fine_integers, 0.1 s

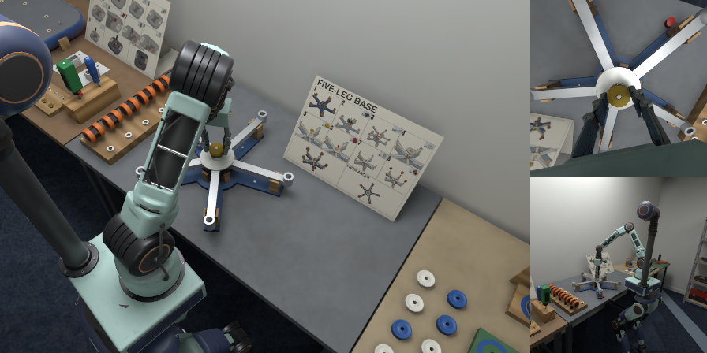R 410 241 133, 0 1 -100, -62 79 1, 46. Base. Camera -66 -431 1091, 43 41 -80, 73 -68 4
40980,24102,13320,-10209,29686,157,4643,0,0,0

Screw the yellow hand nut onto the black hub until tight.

40995,24001,12835,-10222,29679,142,3735,-12,-11,0
